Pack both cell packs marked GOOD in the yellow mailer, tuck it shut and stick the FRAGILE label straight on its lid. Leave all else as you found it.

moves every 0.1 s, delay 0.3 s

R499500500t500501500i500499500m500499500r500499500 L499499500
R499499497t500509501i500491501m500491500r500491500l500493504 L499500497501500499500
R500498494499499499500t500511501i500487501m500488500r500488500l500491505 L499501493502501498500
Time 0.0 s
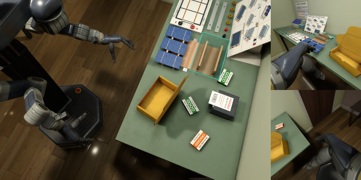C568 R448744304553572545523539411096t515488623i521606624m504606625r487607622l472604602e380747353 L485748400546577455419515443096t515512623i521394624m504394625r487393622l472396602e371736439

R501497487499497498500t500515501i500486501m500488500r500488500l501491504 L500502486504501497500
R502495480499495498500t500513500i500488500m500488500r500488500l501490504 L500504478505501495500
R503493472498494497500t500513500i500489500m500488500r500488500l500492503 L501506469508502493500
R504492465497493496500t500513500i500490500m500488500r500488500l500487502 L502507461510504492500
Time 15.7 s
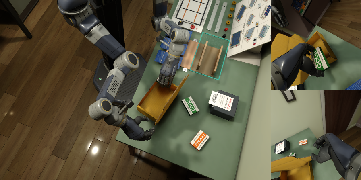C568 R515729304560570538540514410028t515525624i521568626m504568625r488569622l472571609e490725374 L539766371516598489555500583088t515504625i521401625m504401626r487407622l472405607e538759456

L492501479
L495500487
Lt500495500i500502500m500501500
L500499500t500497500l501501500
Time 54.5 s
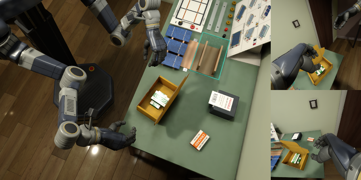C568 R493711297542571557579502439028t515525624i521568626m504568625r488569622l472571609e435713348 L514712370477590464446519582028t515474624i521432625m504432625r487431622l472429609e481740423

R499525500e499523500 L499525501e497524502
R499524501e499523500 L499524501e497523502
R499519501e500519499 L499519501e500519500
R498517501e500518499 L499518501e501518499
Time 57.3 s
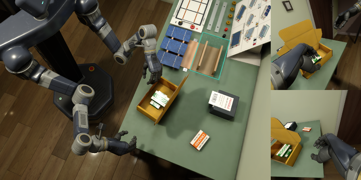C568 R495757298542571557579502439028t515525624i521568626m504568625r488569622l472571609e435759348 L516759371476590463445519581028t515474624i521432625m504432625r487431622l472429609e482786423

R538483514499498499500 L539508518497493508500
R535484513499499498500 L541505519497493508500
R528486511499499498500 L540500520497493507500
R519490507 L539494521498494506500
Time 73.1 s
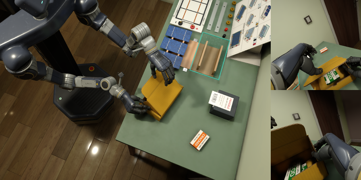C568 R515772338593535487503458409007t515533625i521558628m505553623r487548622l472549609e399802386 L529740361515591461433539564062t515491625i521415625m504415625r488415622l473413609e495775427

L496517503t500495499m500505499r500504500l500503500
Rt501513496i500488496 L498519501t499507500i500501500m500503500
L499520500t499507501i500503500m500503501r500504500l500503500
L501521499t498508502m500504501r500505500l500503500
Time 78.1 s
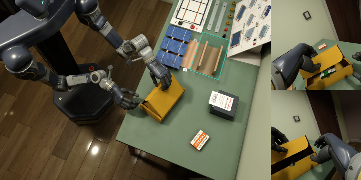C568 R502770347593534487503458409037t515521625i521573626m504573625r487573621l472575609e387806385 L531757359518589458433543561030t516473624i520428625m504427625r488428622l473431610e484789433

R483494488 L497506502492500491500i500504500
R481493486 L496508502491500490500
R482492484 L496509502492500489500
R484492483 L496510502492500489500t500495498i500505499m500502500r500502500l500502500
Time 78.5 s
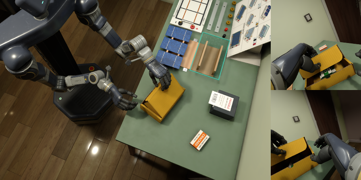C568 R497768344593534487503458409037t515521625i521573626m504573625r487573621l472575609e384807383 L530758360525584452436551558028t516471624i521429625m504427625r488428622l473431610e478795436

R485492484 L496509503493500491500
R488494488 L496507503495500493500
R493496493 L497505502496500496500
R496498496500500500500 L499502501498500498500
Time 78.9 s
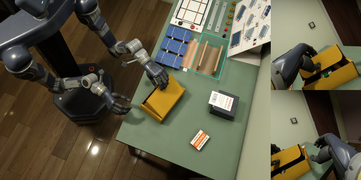C568 R490765337593534487503458409037t515521625i521573626m504573625r487573621l472575609e381808381 L529762360537573443446567550027t516471624i521429625m504428625r488429622l473431610e466803443

R498499499 Li500505499
Lt500494499
hold
hold
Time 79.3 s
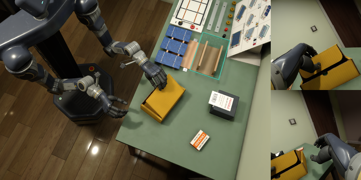C568 R487763334593534487503458409037t515521625i521573626m504573625r487573621l472575609e381808381 L529763361541569440449572547027t516471623i521429625m504428625r488429622l473432610e462805445

hold
hold
R500500501
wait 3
L498502501498500498500i500505499
L497505501497500496500
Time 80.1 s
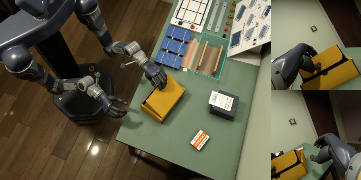C568 R488764334593534487503458409037t515521625i521573626m504573625r487573621l472575609e381808381 L529763361541569440449572547027t516471624i521429625m504428625r488429622l473432610e463805445

L496508502497500495500
L496509503497501495500t500496499i500504499
L497507503501502499500t500499500i500501500m500501500
L498504502506502504500t500501500i500499500m500499500r500499500l500499500
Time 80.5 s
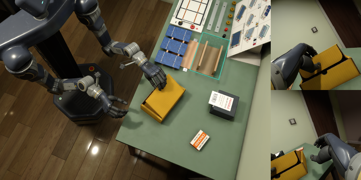C568 R488764334593534487503458409037t515521625i521573626m504573625r487573621l472575609e381808381 L528765361544565438453576545027t516471624i521429625m504428625r488429622l473432610e458806447

L499502501510502507500t499502500i500498500m500498500r500498500l500498500
L499501501513503509500t499500500i500501500m500499500r500499500l500499500
L499503502514503510500t499501500i500499500m500499500r500499500l500498500
L498505502514502510500t500504500i500497500m500496500r500496500l500495500
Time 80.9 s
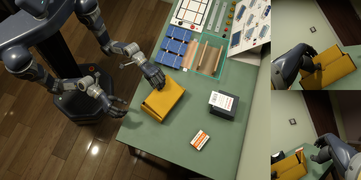C568 R487764334593534487503458409037t515521625i521573626m504573625r487573621l472575609e381808381 L527767362539571441451570552031t517473624i521427626m504427625r488428622l473432610e460806447

L497506503513502508500t500509500i500494500m500493500r500494500l500489500
L497509503512502505500t500509501i500494500m500493500
L498512502509501502500i500495500m500495500
L498513500506500501500t499504500m500497500
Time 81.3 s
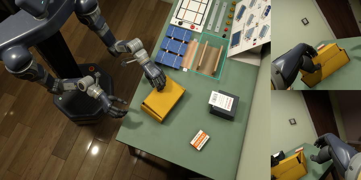C568 R488764334593534487503458409037t515521625i521573626m504573625r487573621l472575609e381808381 L526770364526586456445551566038t516476624i521424626m504423625r488424622l472426610e472800442

L499513500504500500500m500499500
L499513500503500499500
L499510501m500501500
L499506501501500500500i500502500m500502500
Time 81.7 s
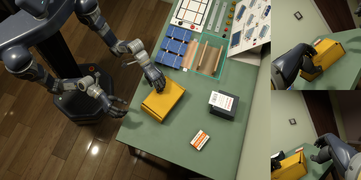C568 R488764334593534487503458409037t515521625i521573626m504573625r487573621l472575609e381808381 L526775365524591465445542572050t515483624i521419625m504417625r488422622l473420610e472800442

hold
Li500504500m500505501
Li500505500
Lm500506501
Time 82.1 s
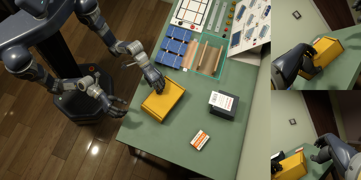C568 R487764334593534487503458409037t515521625i521573626m504573625r487573621l472575609e381808381 L526777365526590466445543572051t515484624i521419626m504417625r488422622l473420610e471801443

Li500505499m500507500
R500499499500499501500t500506500i500494500m500496501r500496500l500494500 L499502500m500507500
R502498499499499502500 L499497500500500500500m500508500
R503496498498498505500i500494500m500495500r500495500l500494500 L499490501i500503500
R505494496498497509500t499505500i500494500m500494500r500496500l500495500 L500482502500499499500m500506499
R507492494497496511500t499504500i500494500m500494500r500496500l500495500 L504474502499497498500t500496500i500504500m500507499r500506500l500503500
R509491493496494514500t500505500i500494500m500495500r500496500l500495500 L510470503499495497500i500504500m500506500
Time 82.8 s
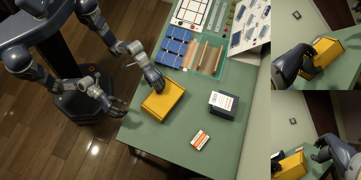C568 R488763333592537488505457410028t516526625i521568626m504569626r487570621l472570609e384808381 L526776365526590466445543572046t515484624i521424625m504422626r488422622l473420610e472800442

R511490492495493516500t500505500i500494500m500494500r500496500l500495500 L518471502500492494500t500496500i500504500r500506500l500503500
R511489492494493516500t500505500i500494500m500494500r500496500l500495500 L527475500500489492500t500496500i500503500l500503500
R511490492494493516500t500505500i500494500m500494500r500496500l500496500 L534483497500487491500t500496500l500503500
R511490492495494516500t500505500i500493500m499494500r500496500l500496500 L540493494499486490500t501493499i500503500m500502499l500504500e508492496
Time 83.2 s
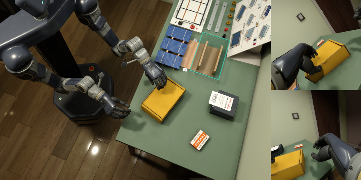C568 R492760331584553493521456413016t515531625i521561626m504563626r487565621l472564609e398803380 L529765366532589467443546568037t515481624i521427625m504430625r488427622l472423610e479795438

R511490492495494516500t500505500i500493500m499494500r500496500l500496500 L544500492499485490500t500498500i500501500m500499500l500502500
R511490492495493516500t500505499m500494499r500495500l500495500 L547504490499485489500t500493499i500503500m500501500l500502500
R512490492495493516500t500505500i500497499r500495500l501495500e532472489 L547507488500485489500t499502501i500499501m500499501
R512490491494494516500t500503499i500498499m500499499r500493500 L546508487500485489500
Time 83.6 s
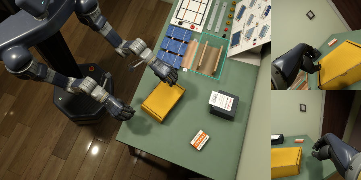C568 R497757327569572495540456420003t515537625i521554626m504555626r487560621l472559609e415794376 L547759364549583475437554556029t516475624i521431625m504431625r488429622l472427610e483791435

R512490492495494516500t500505498i500498499m500499499 L547508488499486489500m500499500
R512490493495493515500t501505498m500499500l500499500 L547508488499486490500
R510491493495494514500t501506498 L542507488499487490500
R508493494496495512500 L535506490499489491500
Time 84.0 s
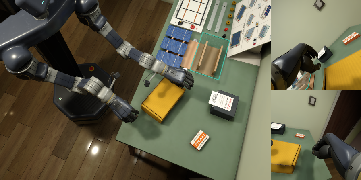C568 R502754323549587495559463428000t515539625i521549625m504551625r487553622l473553609e428781370 L569762360566574489435564541030t515475625i521430626m504430626r488429622l472428610e486786429

R506494496497496509500 L527505493500492494500
R504496498498498506500 L518503495500495496500
R501497499499499503500t501505499 L509501498499497497500
L502500499
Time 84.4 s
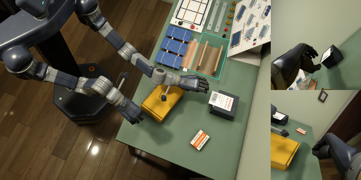C568 R506751320530595493572472436000t514539624i521548625m504550625r487551621l472553609e434771365 L588765355576565501437572528031t515476625i521430626m504430625r488429622l472428610e489778422

R499499500i500501500
hold
Rt501504498
hold
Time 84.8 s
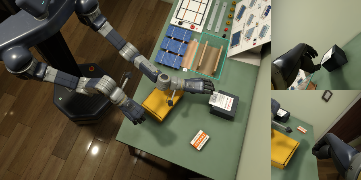C568 R507750320526596492574475438000t514539625i521548625m504550625r487551621l472553609e435769364 L592766354578563504439575526031t515476625i521430626m504430625r488429622l472428610e490776420

hold
L500502500
L501505500501500500500
L504509499
L506512497
L508512496
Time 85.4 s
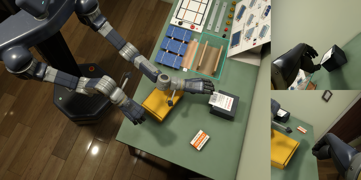C568 R507750320526596492574475438000t514539624i521548625m504550625r487551621l472553609e435769364 L592767354578563504439575526031t515476625i521430626m504430625r488429622l472428610e490776421

Rt500504499 L510509496
L510505496
L509502495
L507500497
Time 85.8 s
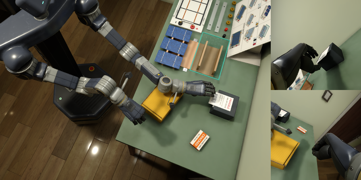C568 R507750320526596492574475438000t514539624i521548625m504550625r487551621l472553609e435769364 L596772353578563504438574526031t515476625i521430626m504430625r488429622l472428610e492773419

L504499499
hold
hold
Ri501502500 Lt500495500i500506500m500504500r500505500l500504500
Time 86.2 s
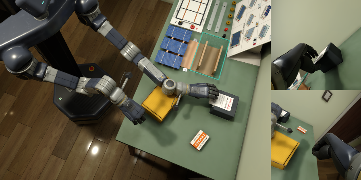C568 R507750320526596492574475438000t514539624i521548625m504550625r487551621l472553609e435769364 L600773351578563504438574526031t515476625i521430626m504430625r488429622l472428610e493768417

Lt500494500i500507500m500505500r500506500l500505500
Lt500494500i500507500m500505500r500506500l500505500
Lt500495500i500507500m500505500r500506500l500506500
Lt500495500i500507500m500505500r500506500l500506500
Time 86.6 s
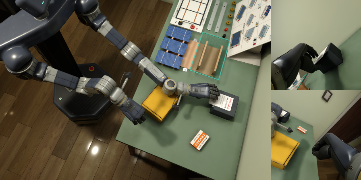C568 R507750320526596492574475438000t514539624i521548625m504550625r487551621l472553609e435769364 L601773351578563504438574526024t515473625i521434626m504433625r488433622l472431610e493768417

Lt500495500i500507500m500505500r500506500l500506500
Lt500495500i500508499m500505500r500506499l500506500
Lt500494500i500503499m500505500r500506499l500506500
Lt500493499m500505500r500506500l500506500
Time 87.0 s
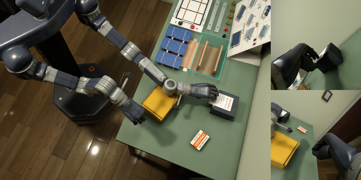C568 R507750320526596492574475438000t514539624i522548625m504550625r487551621l472553609e435769364 L601773351578563504438574526011t515467625i521442626m504439625r488440622l472438610e493768417

Lt500498499m500505500l500505499
Lt501499499m500506500r500504500
Lt501495499i500504499m500500499r500504500l500503500
Lt501489497i500506498m500500498
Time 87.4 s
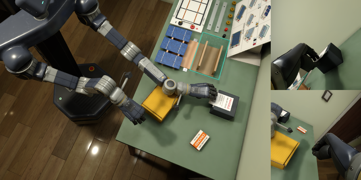C568 R507750320526596492574474438000t514539624i522548625m504550625r487551621l472553609e435769364 L600773351578563504439574526005t514464625i521443626m504445626r488447622l472445610e493768417

Lt501488497
Li499507497m500501499
Li499509497m500502500
hold
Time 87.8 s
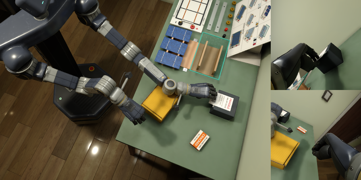C568 R507750320526596492574474438000t514539624i522548625m504550625r487551621l472553609e435769364 L600773351578563504439575526002t514461624i521443626m504446624r488451622l472448610e493768417

hold
R502502503 L499499501
R505505506 L498496501t502494498
R510510510 L498491501500500500500m500502499
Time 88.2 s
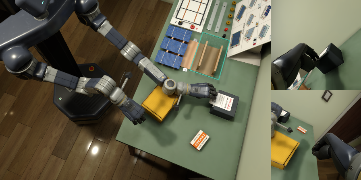C568 R507750320526596492574475438000t514539624i522548625m504550625r487551621l472553609e435769364 L600773351578562504439575526001t514460624i521444626m504446625r488451622l472448610e493768417

R513514514i500501500 L497486501
R514515515 L495478502
R514515515 L494472502i500506498r500501499
R511511511500501500500 L494468502t500498499i500502499
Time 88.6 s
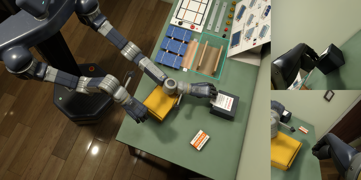C568 R512754324526596492574475438000t514539624i522548625m504550625r487551621l472553609e434771366 L601770351578563504439575526000t515459624i521446625m504447624r488451622l472448610e494768417

R507507507 L493467502
R502503503 L490469502500503500500
R499501501 L488473502500506500500
L486481503500509500500
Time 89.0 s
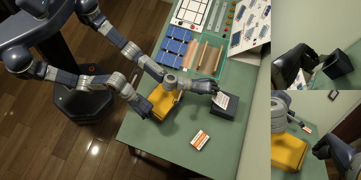C568 R517760329526596492573475437000t514539624i521548625m504550625r487551621l472553609e434772369 L598757352578563504439575526000t515459623i521447625m504447624r488452621l472448610e494767416

L483488503500512499500
L481494503499515499500e500519521
L480498504499517500500
L479499503499518500500t500497500m500502499
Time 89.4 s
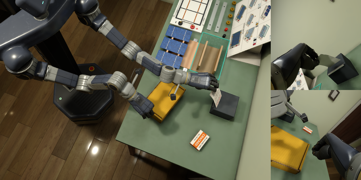C568 R518760329526596492573475437000t514539624i521548625m504550625r487551621l472553609e434773369 L592748353578562493443575534000t515460623i521447625m504447624r488452621l472448610e493772420

L479498502499519500500t500496499i500503499
L479498502499519500500t500495499m501503499
L479499502499519500500i500504499
L480499502499519500500
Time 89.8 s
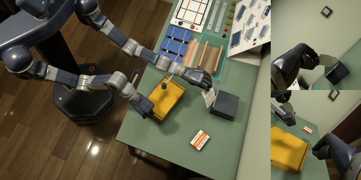C568 R518760329526596492573475437000t514539624i521548625m504550625r487551621l472553609e434773369 L583748353573562472455576547000t515459624i521447625m504447624r488452621l472448610e494779432

L480500503499519500500m500503498l501501500
L480499503499518500500
L480499502499518501500
Ri500502500 L481500501499519501500
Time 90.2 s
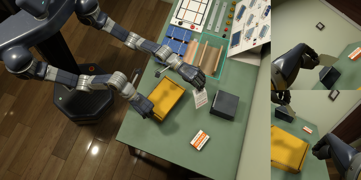C568 R518760329526596492573475437000t514539624i521548625m504550625r487551621l472553609e434773369 L574748353562561451470577557000t515459624i521447625m505447624r488452621l472448610e497780446

L481500501500519500500
L481499502500519500500
L480499502499519501500t500496499
L480498501499519501500
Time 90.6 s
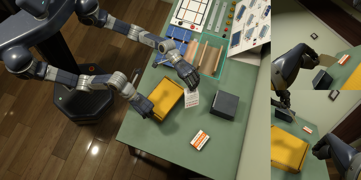C568 R518760329526596492573475437000t514539624i521548625m504550625r487551621l472553609e434773369 L565748353546560435487577562000t515459624i521447625m504448624r488452621l473449610e500776457

L480498500499519500500t500497499i499503499m500502499
L480498500499519500500
L480499501499519500500
L481499501499518500500i500503499
